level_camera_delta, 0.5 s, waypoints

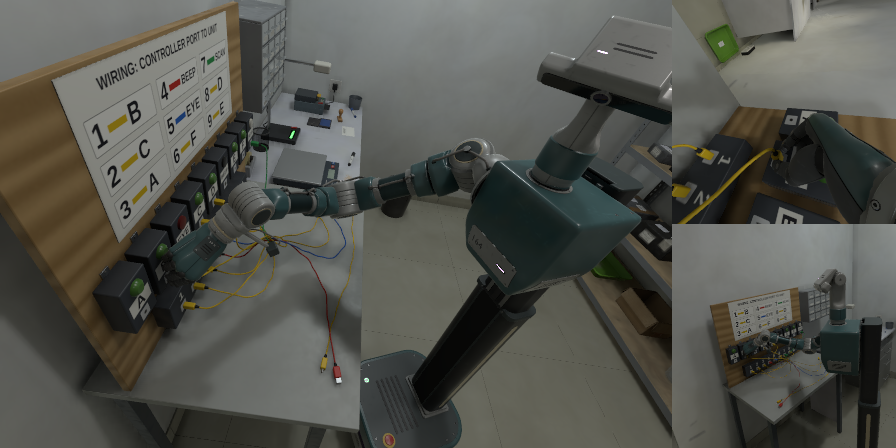R -254 558 431, -69 71 15, -21 0 -98, 2, tips 17 34 124, 16 57 125, 7 45 62, -10 43 56, -22 42 51. Base. Camera 1562, 10 65 76, 99 -15 0

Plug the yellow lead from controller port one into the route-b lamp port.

R491499507500501500498t502531486i506471485m500500500r500500500l500500500 B500500500
